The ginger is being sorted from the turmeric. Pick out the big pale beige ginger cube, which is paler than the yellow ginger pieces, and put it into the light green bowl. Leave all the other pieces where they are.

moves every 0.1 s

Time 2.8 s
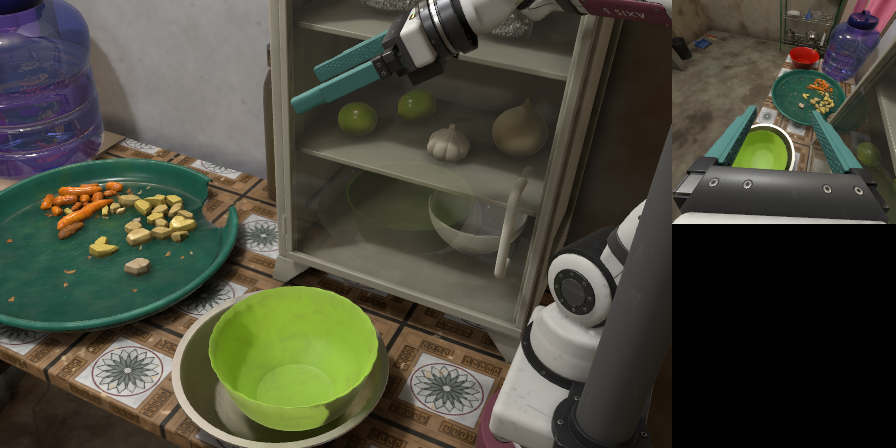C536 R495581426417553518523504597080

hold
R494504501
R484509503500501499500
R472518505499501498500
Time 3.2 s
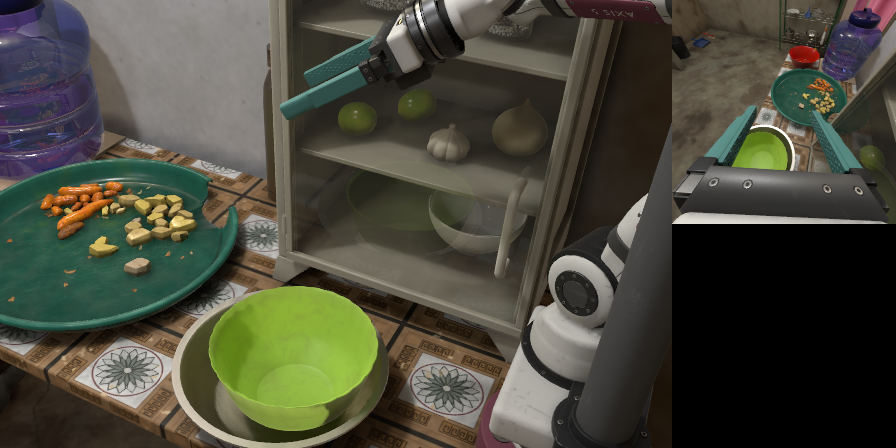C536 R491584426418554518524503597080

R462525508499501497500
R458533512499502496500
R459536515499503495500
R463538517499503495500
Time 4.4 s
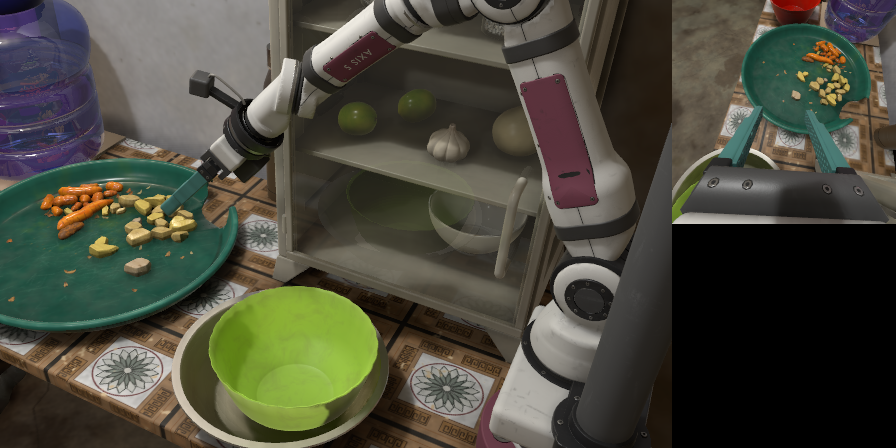C536 R450633449437574523536502593062

R477545525499504494497
R477545525499503495500
R478546526499503496500
R479544524499502496500
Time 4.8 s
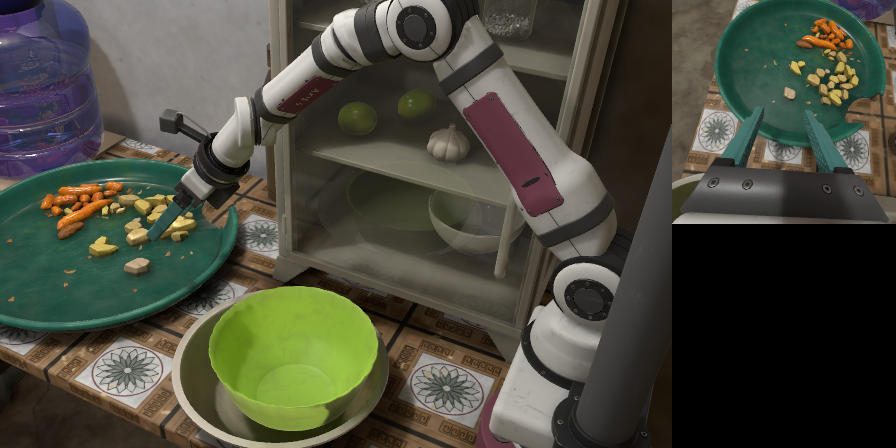C536 R441652459444579524540501592059

R479541522500502497500
R482533517
R486524512
R492514507
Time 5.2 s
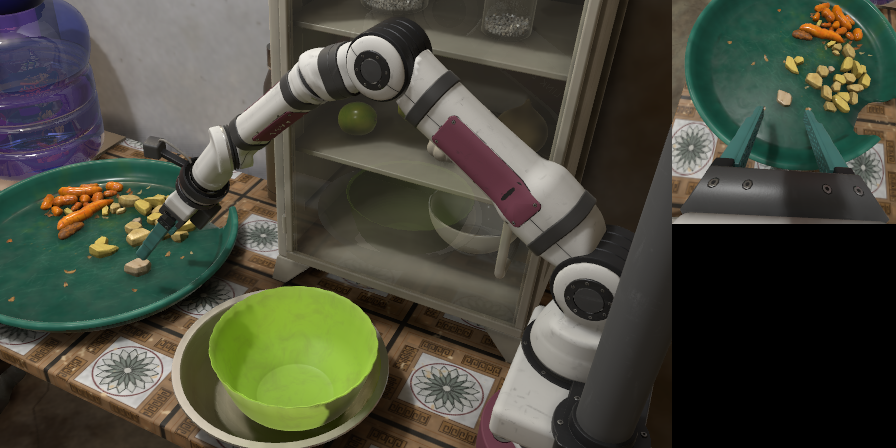C536 R434665465446580525541500591059

R496506503
hold
hold
R499501500500500500495
R494508503500501500500
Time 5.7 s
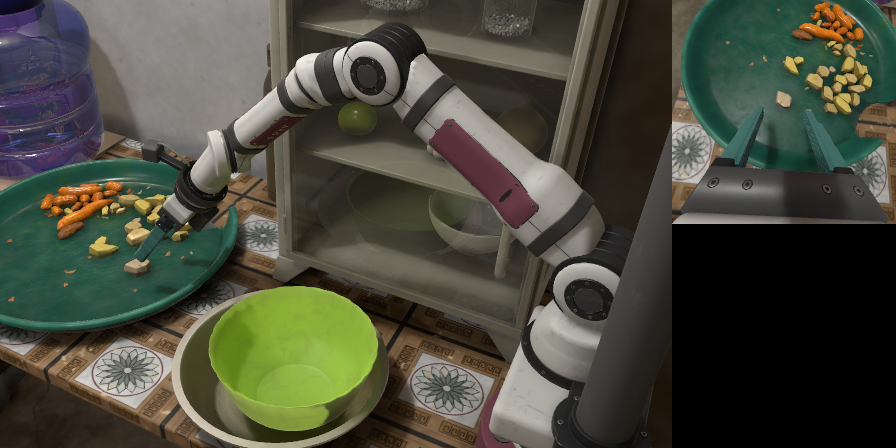C536 R434666465446580525541500591059

R488516506500502500500
R484521507500502500495
R483523507500502500500
R484522508500502500497
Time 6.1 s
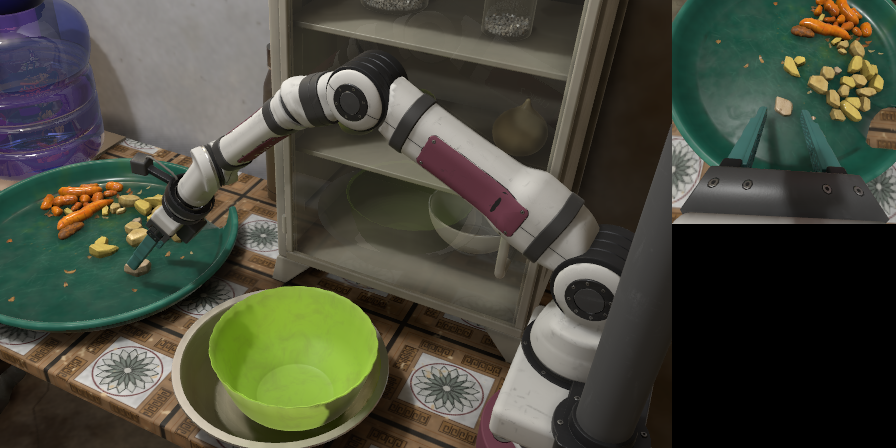C536 R428673468447581526543500590049

R486519507500501501495
R490514505500500501495
R493509504501500501495
R496505502501500500495
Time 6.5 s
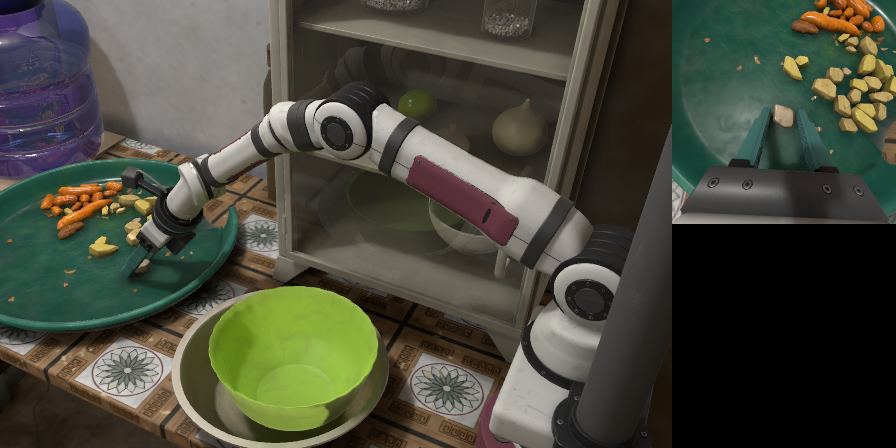C536 R424680470447580526544500590039

R498502501500500500495
R500500500500500500495
R500500500500500500495
hold
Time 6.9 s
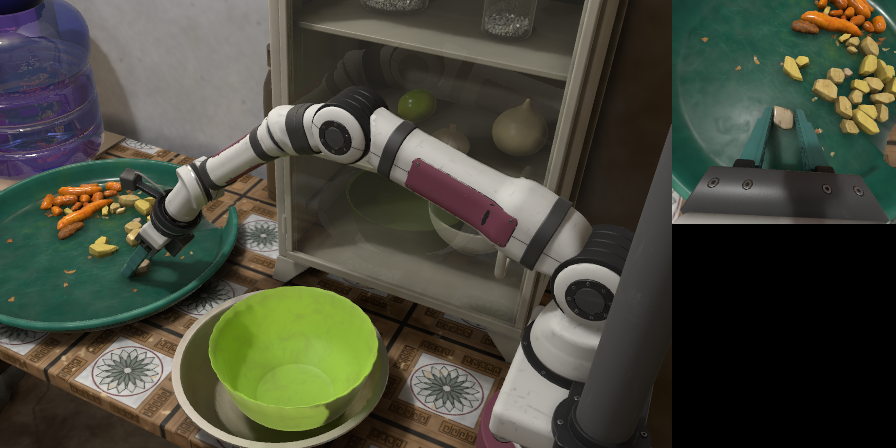C536 R423680470447580526544500590033

R500497500500500500495
R502484500
R504471499
R506467497
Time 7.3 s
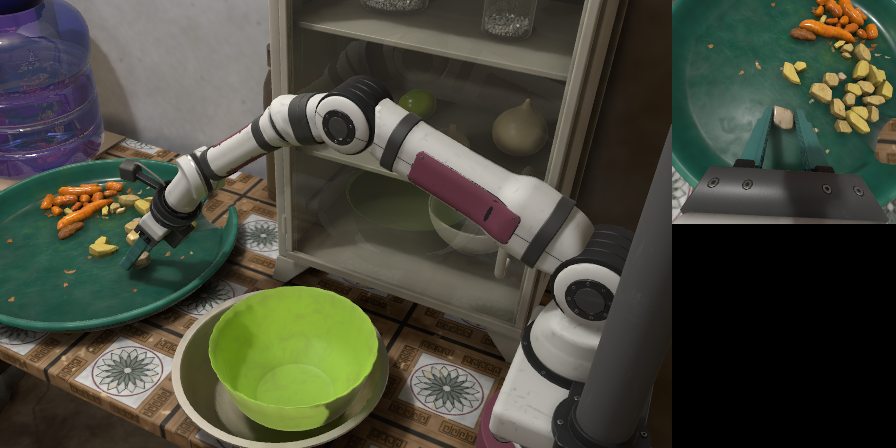C536 R424674470446580527544500590033

R507471496
R505482497
hold
hold
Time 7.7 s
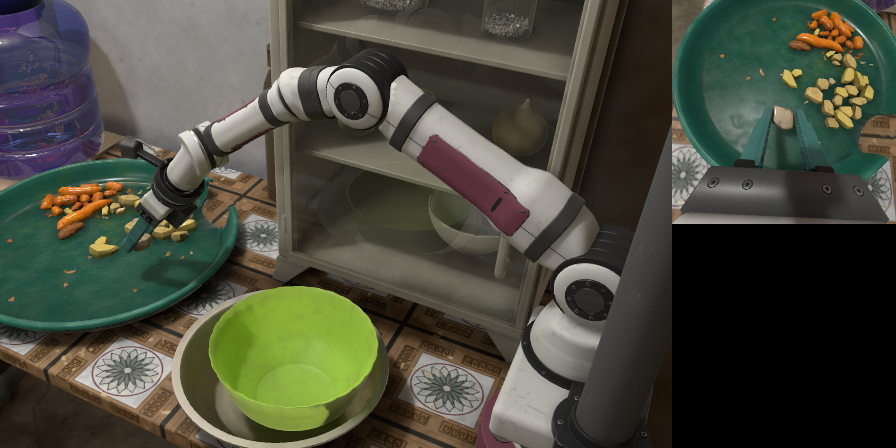C536 R426666469447580526544500590033

hold
R508494492
R518486483
R528480474498499498500
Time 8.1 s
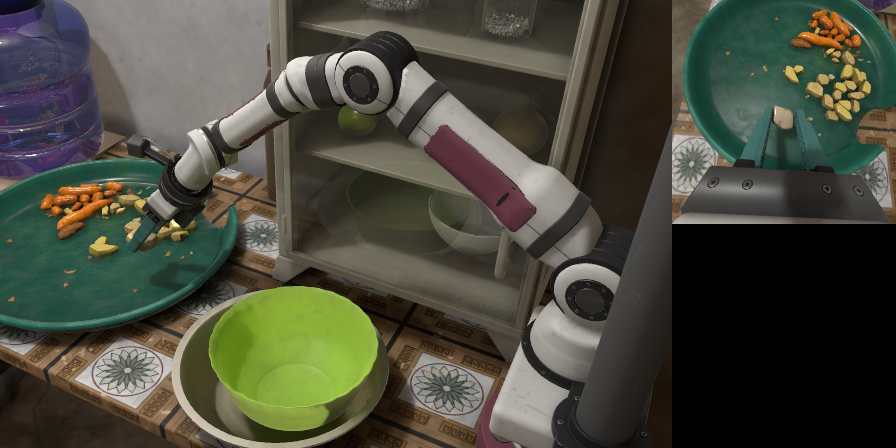C536 R431663464446580527544500590033

R536478467496497495500
R541479463495495493500
R543481462494494492500
R544483461493494491500
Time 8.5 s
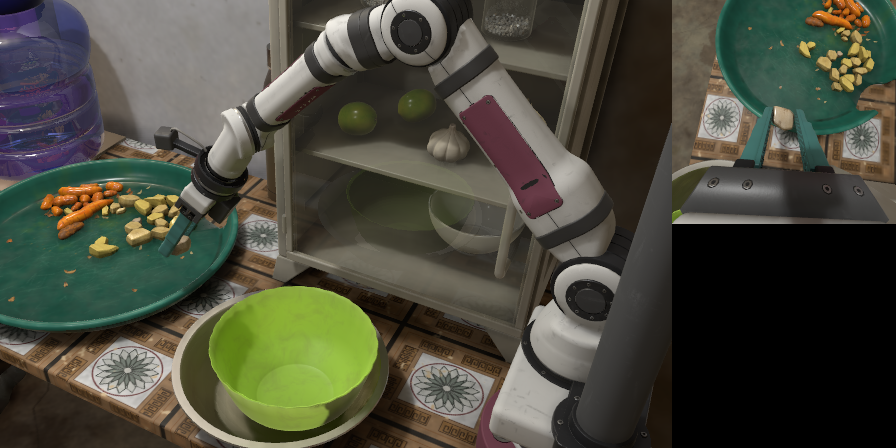C536 R447654450452586519538502592033

R545485461493493490500
R546487460492493489500
R546488460492493489500
R546490460492492489500
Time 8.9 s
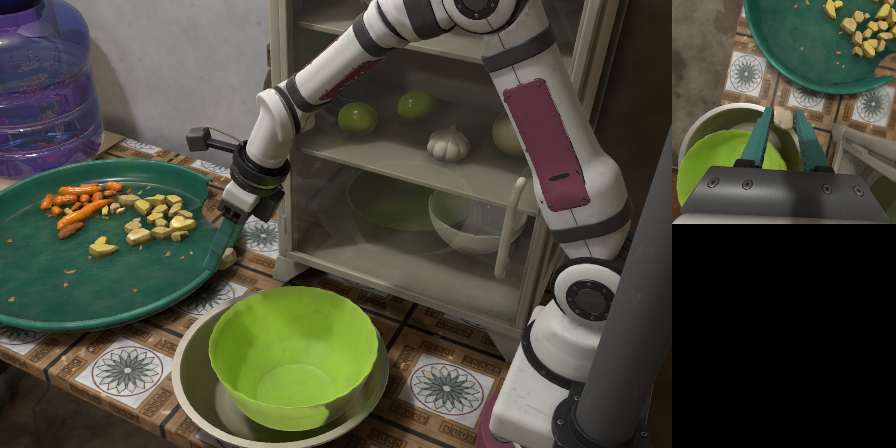C536 R466648435462592507530505595033

R547493460492492489500
R547498459493493490500
R545504459493494490500
R541514460494495491500
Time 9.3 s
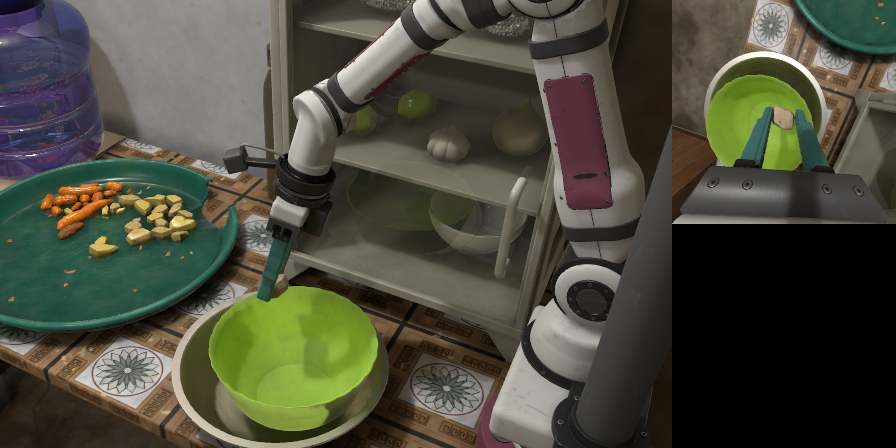C536 R485648419474597496522510597033

R535526463495496493500
R522539471497497496500
R509547479498498498500
R500546487
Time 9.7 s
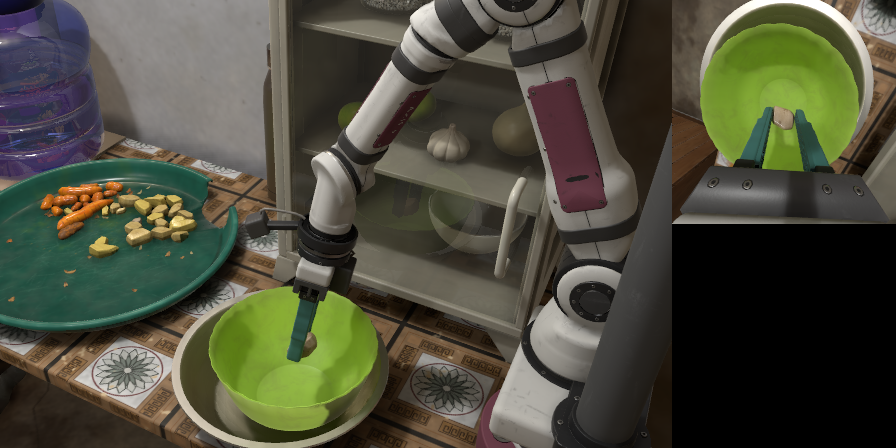C536 R492665408480598491519513597033

R496539493
R495529497
R496521499
R497514499
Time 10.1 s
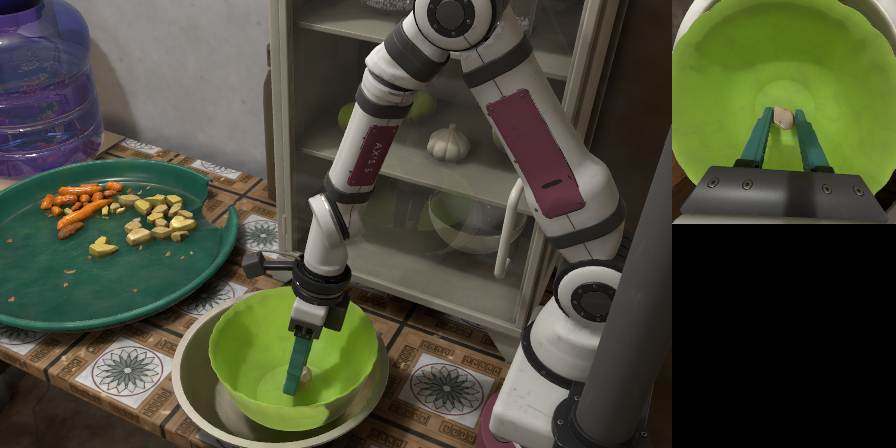C536 R491676407480598491519513597033

R498509499
hold
hold
hold
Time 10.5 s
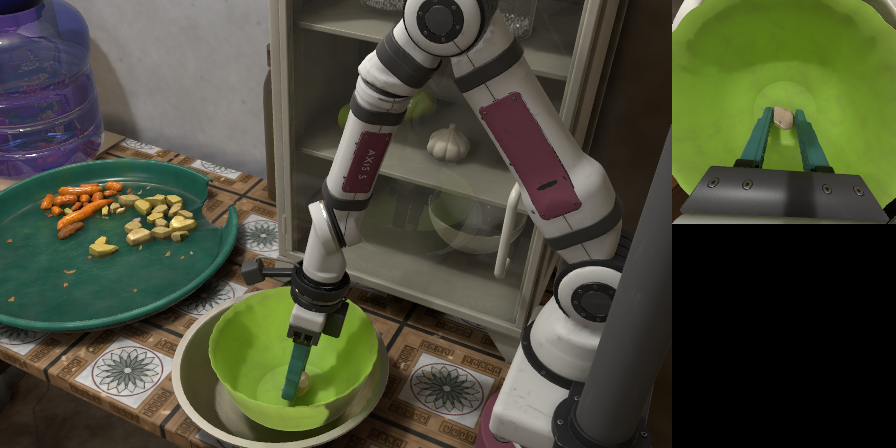C536 R490678407480598491519513597033

R500500500500500500518
hold
hold
hold
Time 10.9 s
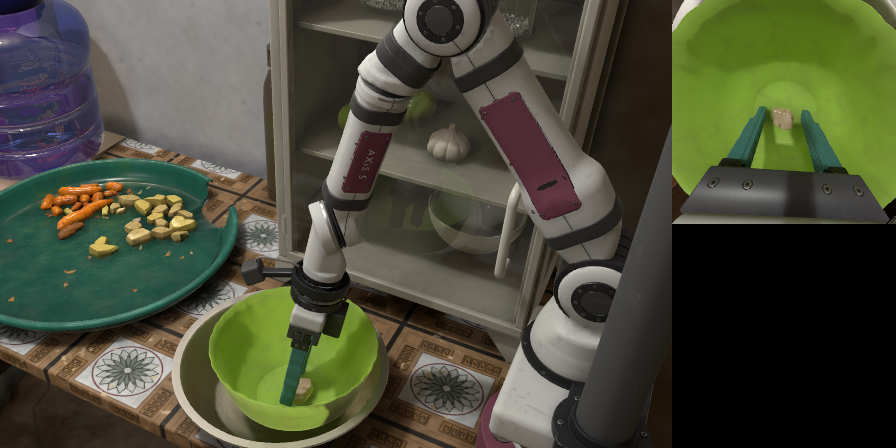C536 R490678407480598491519513597051

R500497501
R502491501
R503483501500500500504
R504476501
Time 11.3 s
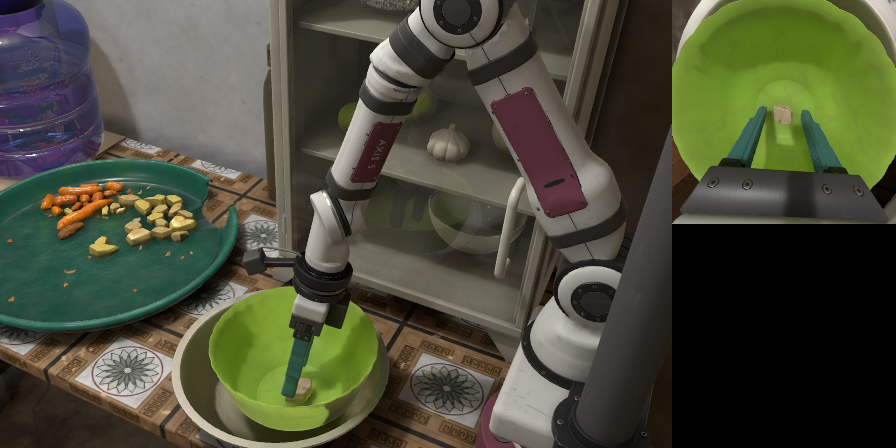C536 R491674407479597491519513597051

R504469502500500500522
R505461502
R505454502500500499511
R505450502
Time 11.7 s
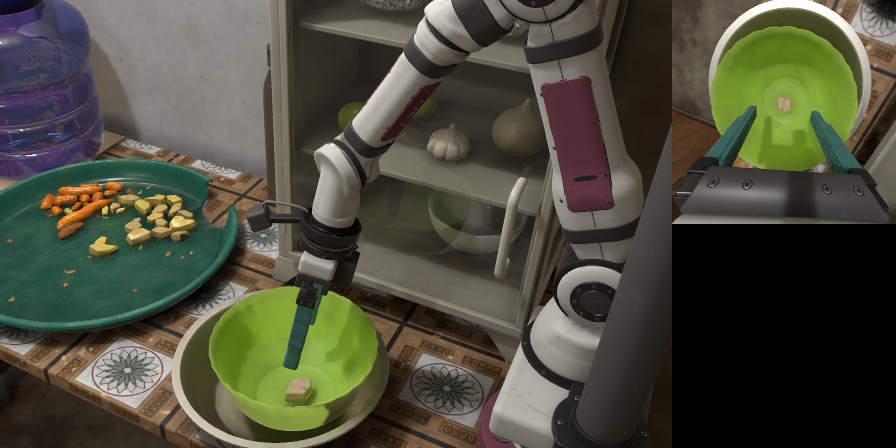C536 R493656408479597492519512597080

R503454502
R502463501
R501476500
hold
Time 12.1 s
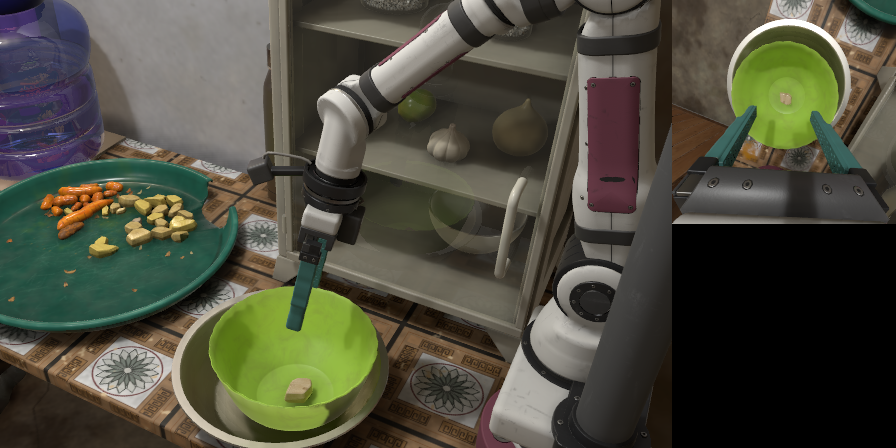C536 R494643408480598492519512597080

R499498500
hold
hold
hold
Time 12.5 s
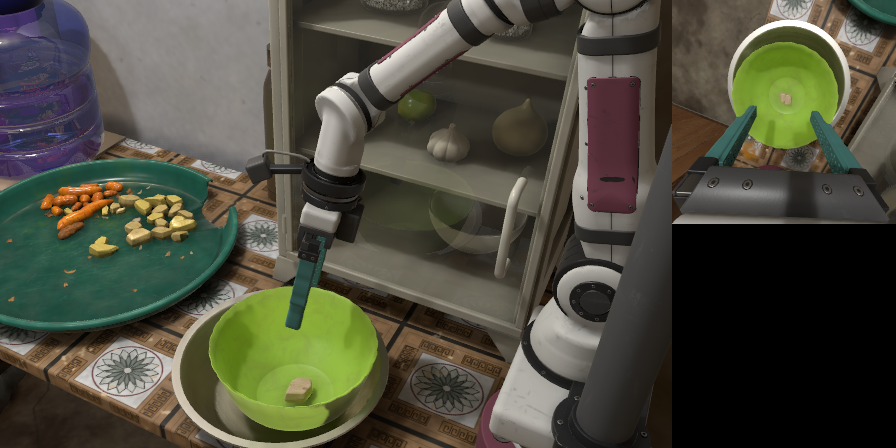C536 R494643408480598492519512597080

hold
hold
hold
hold
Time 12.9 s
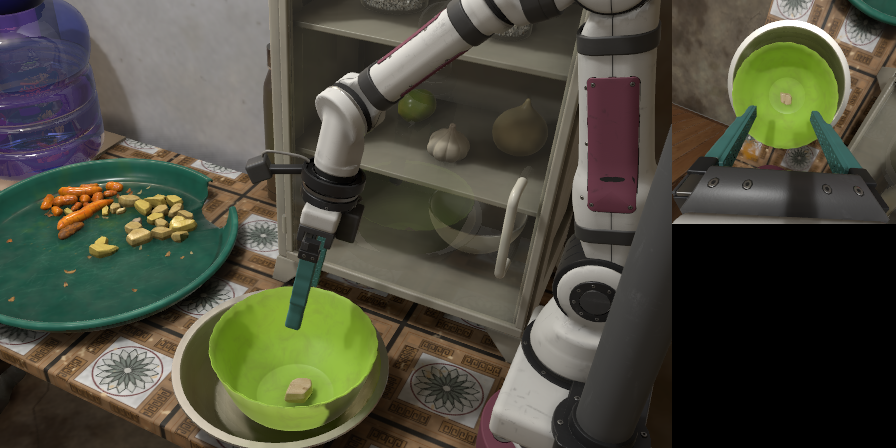C536 R494643408480598491519512597080

hold
hold
hold
hold
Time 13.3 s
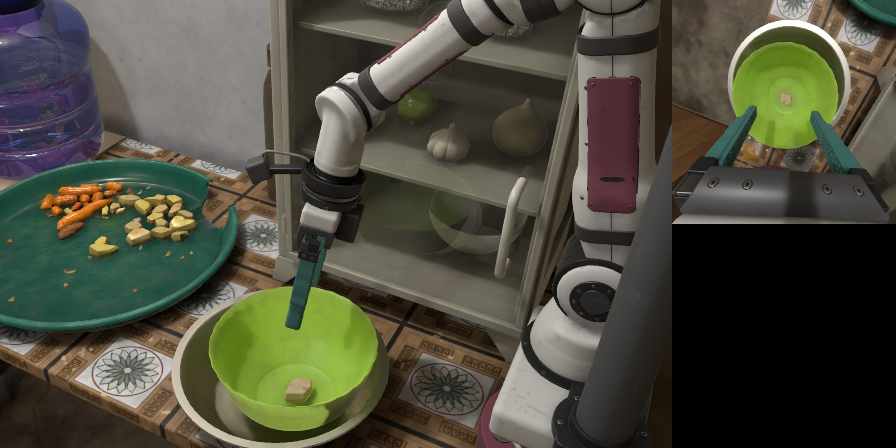C536 R494643408480598491519512597080

done
